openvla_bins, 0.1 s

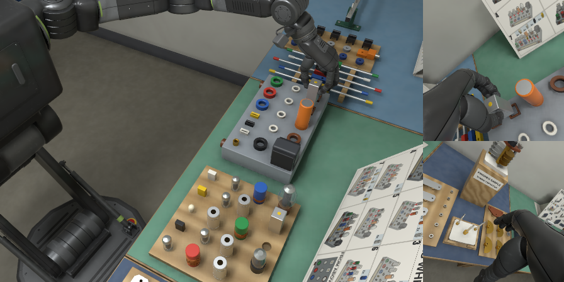R -324 282 496, 1 64 77, 72 53 -45, 96, tips 15 -12 123, 21 106 124, 4 106 125, -13 107 122, -28 104 102. L 269 -141 1000, 1 64 77, -89 -35 30, 22, tips 14 -28 124, 24 -65 125, 7 -66 125, -10 -43 56, -22 -42 51. Base. Camera 807, -1 -64 -77

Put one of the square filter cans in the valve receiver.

128 128 128 128 128 128 255 128 128 128 128 128 128 128 128 128 128 128 128 128 128 128 128 129 129 130 127 127 20 128 128 128 128 128 128 128 128 128 128 128 128 128 128 128 128 128 128
